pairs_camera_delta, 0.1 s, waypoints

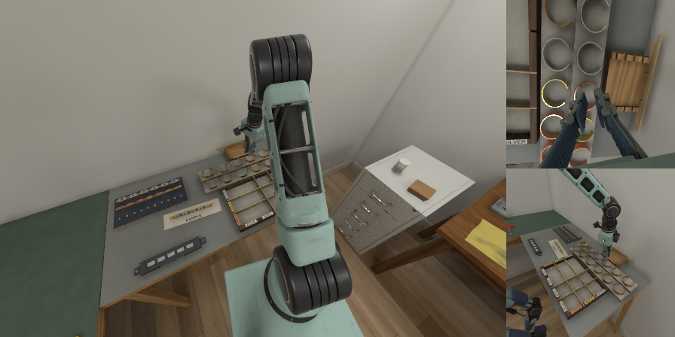R -22 -89 858, -14 56 82, -73 -61 30, 16. Camera 683, 0 -66 -75

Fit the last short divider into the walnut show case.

position x=-75 y=-67 z=+68 rotation rx=+3.7 ry=+12.6 rz=+17.8
